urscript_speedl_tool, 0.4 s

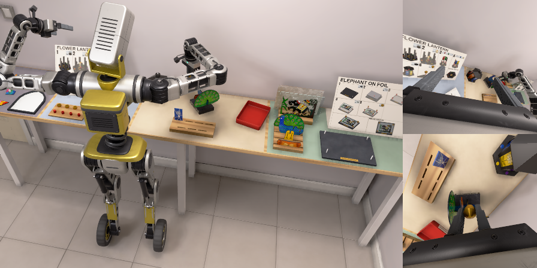R -23 1149 1684, 1 100 0, -61 0 80, 25. L -657 847 1613, 51 51 69, 85 -40 -34, 110. Base. Camera 1376, 2 69 73, 100 -3 0

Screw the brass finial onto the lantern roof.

speedl(in_tool([0.099, 0.219, -0.011, 0.00, 0.01, -0.72]), a=5) # right
rq_move(255) # right
speedl(in_tool([0.000, 0.000, 0.000, 0.00, 0.00, 0.00]), a=5) # left
rq_move(0) # left
set_base([0.000, 0.000, 0.000])
